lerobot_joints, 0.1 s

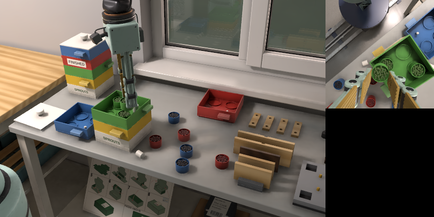R joints 19 16 135 -4 28 32, 497 -175 189, 0 -4 -100, 73 68 -2, 41. Torso joints 37. Base. Camera -321 -714 739, 76 39 -52, 44 -90 -3
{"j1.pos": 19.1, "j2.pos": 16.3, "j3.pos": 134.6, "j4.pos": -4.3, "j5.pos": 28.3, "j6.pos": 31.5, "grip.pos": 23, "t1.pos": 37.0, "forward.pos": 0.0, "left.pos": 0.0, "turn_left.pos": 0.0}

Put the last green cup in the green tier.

{"j1.pos": 13.8, "j2.pos": 16.1, "j3.pos": 135.4, "j4.pos": -0.4, "j5.pos": 28.4, "j6.pos": 34.4, "grip.pos": 21, "t1.pos": 36.9, "forward.pos": 0.0, "left.pos": 0.0, "turn_left.pos": 0.0}
